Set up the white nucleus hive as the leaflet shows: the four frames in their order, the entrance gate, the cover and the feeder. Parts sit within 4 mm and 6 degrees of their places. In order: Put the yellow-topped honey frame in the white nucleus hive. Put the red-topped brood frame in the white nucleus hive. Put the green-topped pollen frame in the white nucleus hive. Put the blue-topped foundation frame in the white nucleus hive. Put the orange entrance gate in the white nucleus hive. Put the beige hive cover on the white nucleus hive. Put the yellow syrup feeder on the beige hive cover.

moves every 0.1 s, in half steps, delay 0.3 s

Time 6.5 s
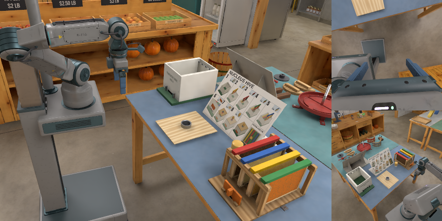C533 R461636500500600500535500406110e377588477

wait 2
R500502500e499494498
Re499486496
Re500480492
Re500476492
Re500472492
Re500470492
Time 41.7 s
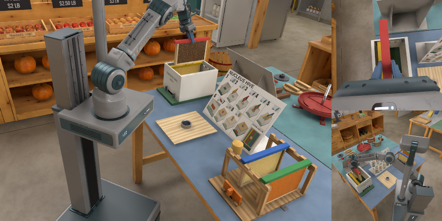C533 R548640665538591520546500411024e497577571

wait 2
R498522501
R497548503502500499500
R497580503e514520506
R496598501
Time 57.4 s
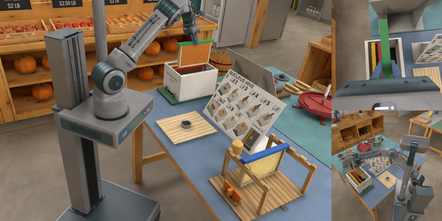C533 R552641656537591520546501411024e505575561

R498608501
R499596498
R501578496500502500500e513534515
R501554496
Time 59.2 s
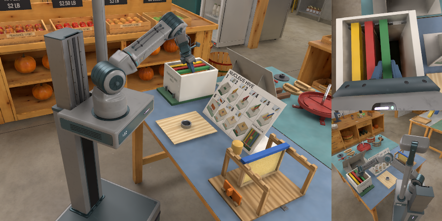C533 R552685656538590520546501411024e511591569

hold
hold
R500490500
R500470500
R502446493
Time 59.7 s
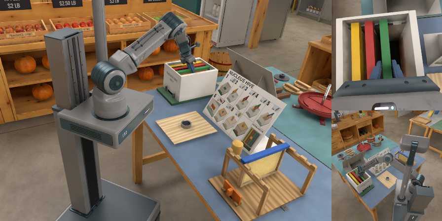C533 R552685656538590520547500411030e511591569

R506428473
R515432447
R527458417
R534486398
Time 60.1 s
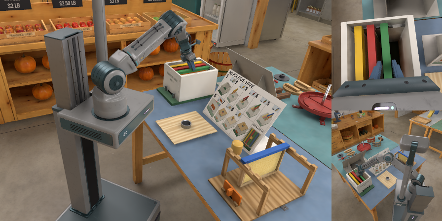C533 R552680656538590520546500411030e510588567

R537498388
R535500387e514458423
R535502387
R536502386
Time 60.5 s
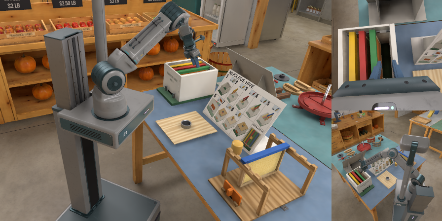C533 R557671641538590520547501411030e511576555

R537502388
R535502389
R535502387
R536502386
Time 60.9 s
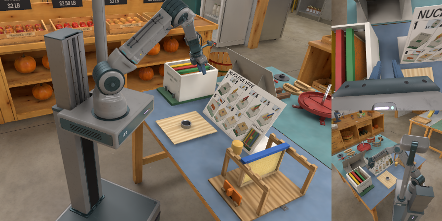C533 R564671619538590520547501411030e513568540

R536500386
R537502388e504488425
R535502389e504492424
R535502387e504496424
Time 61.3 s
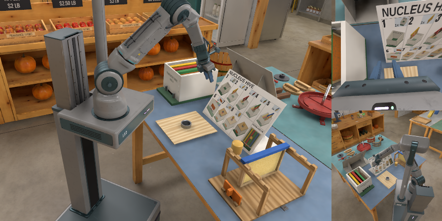C533 R572671596538590520547500411030e513562526

R536502386e501498422
R536502386e503504420
R537502388e502508418
R535502389e499512415
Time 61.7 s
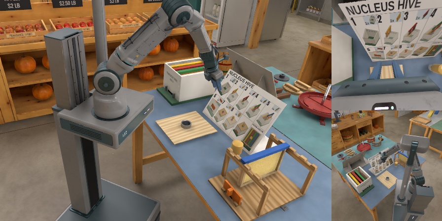C533 R579672573538590520546500411030e514560511

R535502387e498516413
R535502387e496522411
R537502388
R537502388
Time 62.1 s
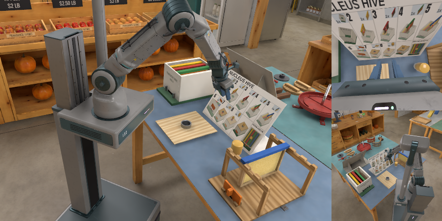C533 R587672551538590520547500411030e514562495

R535502387
R535502387
R535502387
R537502388
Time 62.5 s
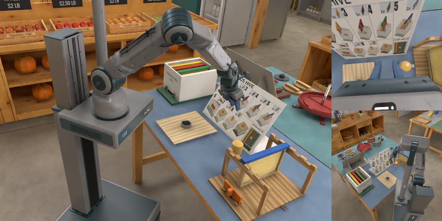C533 R594673528538591520547500411030e513567477

R537502388e488550426
R535502389
R535502387
R535502389
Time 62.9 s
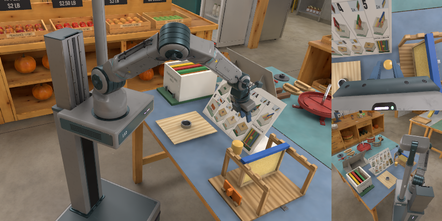C533 R601673505537591520547500411030e511574461

R534502393
R530502407
R521500431
R514500458
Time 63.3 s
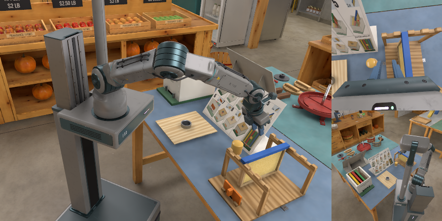C533 R609673483537591520546500411030e509585449

R507500481
R502500493
hold
hold
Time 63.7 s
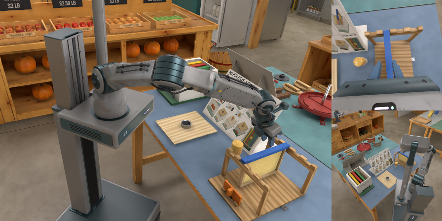C533 R613674468537591520546500411030e509592444

hold
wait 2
R501520502500500500512
R502540501
R502554501e510532493
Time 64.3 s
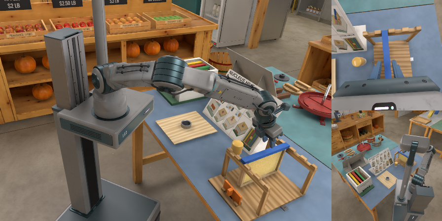C533 R614674467538591519546500411030e509592444

R500552500
R498544501
R500534500
R500520500
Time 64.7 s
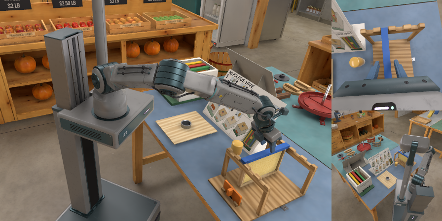C533 R614680467537591519546500411042e510596444

hold
hold
R500498500
hold
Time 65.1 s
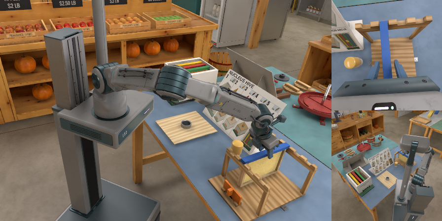C533 R614688467537591519546500411042e512600443

R500500500500500500460
R500500500500500500460
R500500500500500500475
hold
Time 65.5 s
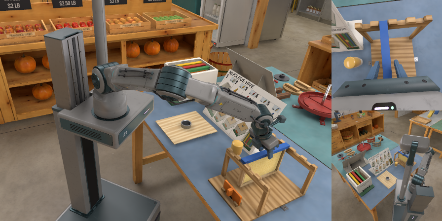C533 R614687467538591519546500411040e512600443

R500488500
R500468500
R500440500
R500416500
R500398500
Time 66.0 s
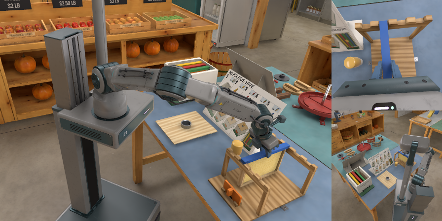C533 R614687467537591519546500411023e512599443

R500388500e479456506
R499384504
R496384507
R489390526
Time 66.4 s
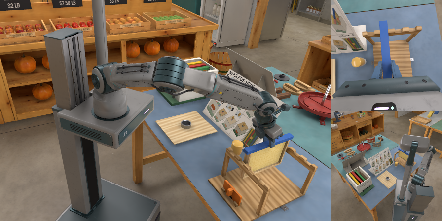C533 R614672467538591519546500411023e509591444

R482402550
R473426575
R466454594e478450530
R461478606
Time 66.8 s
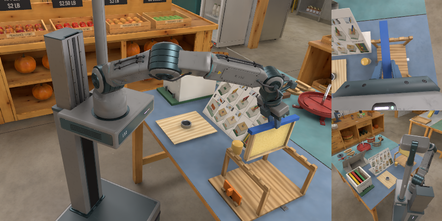C533 R613649469538591519546500411023e504581447

R460490608
R460496610
R458498609
R458498609
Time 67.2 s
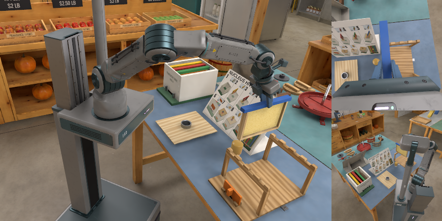C533 R607638487538591519546499411023e500570454

R458498609
R460498610e501470550
R460498608
R460498608
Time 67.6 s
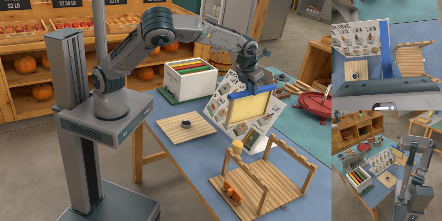C533 R598638509538591519546500411023e498561464

R458498609
R458498609
R458498609
R458498609
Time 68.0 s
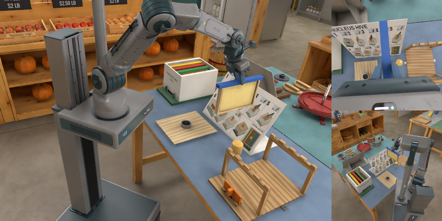C533 R590638531538591519546500411023e497555475

R459498611e509492558
R460498608e511496557
R460498608
R460496608
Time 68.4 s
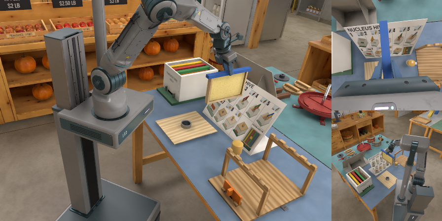C533 R581637553538591520546500411023e498550488

R459498611
R462498610
R462500610
R465500611
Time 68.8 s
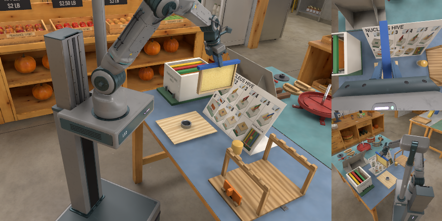C533 R573637575538591520546500411023e500550501

R467500610500498500500e527524567
R469500612e527530569
R474502613e525534576
R476504614e521538583
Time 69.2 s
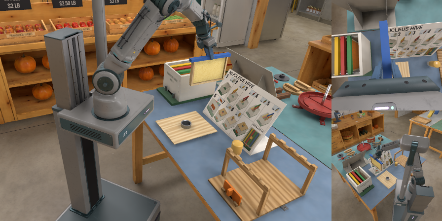C533 R565637597538591520546500411023e503552515

R479504615e518544587
R484506612e514550588
R488504606e512552586
R494504590
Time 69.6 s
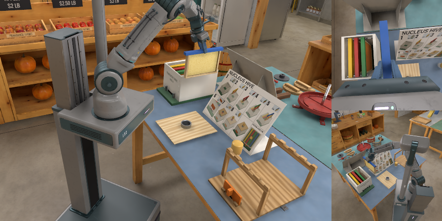C533 R560638620537591520547500412023e508558530

R497504566
R499502538
R501500516
hold
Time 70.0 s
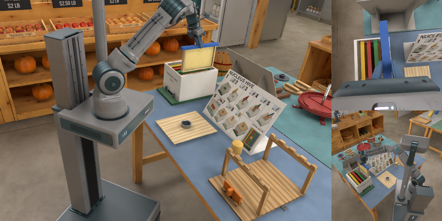C533 R557639642537591520547500412023e510569547

hold
hold
hold
hold
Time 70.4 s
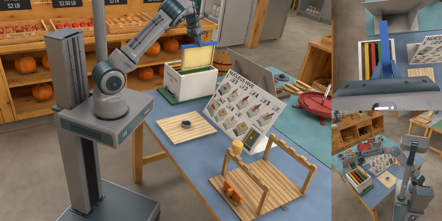C533 R557639647538590520547500412023e510572552

hold
R498522501
R499548502
R499580502500502500500
R501598502
R500612500e520540517
R500610500e522544518
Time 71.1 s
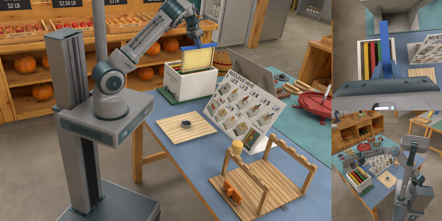C533 R557644647538590520547500412023e511573552

R499598498
R499580498
R498556499
R499540498
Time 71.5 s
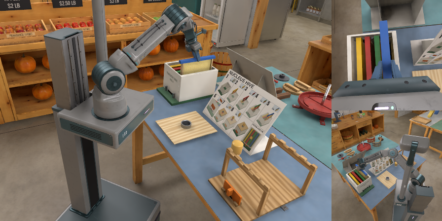C533 R557665648538591520546500411023e514580556

R500530500
R499528498
R498528501
R498524501
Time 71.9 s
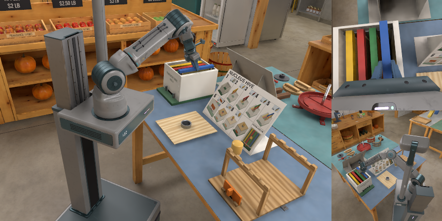C533 R557678648537591520546500411023e516586559

R500516500
R500506500
hold
hold
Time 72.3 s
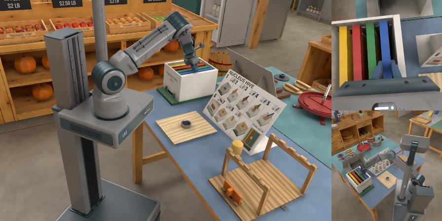C533 R557684647537591520546500411023e516588561

R500502500500500500510
R500502500500500500507
hold
hold
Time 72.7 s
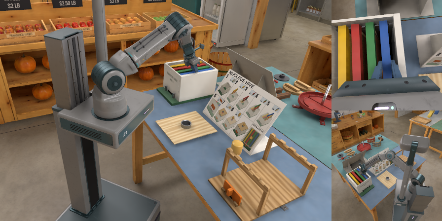C533 R557685647538590520546500411024e516589561

R499486498
R499464498
R500440487
R500426466499500502500e499454456
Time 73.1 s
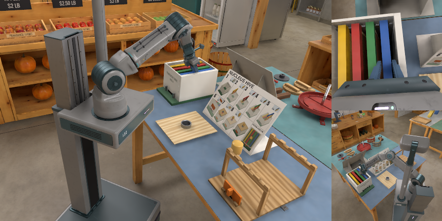C533 R557685648538590520546500411030e516589561

R502438437e504446438
R503468407497500505500
R504496388498500507500
R502508382496500507500
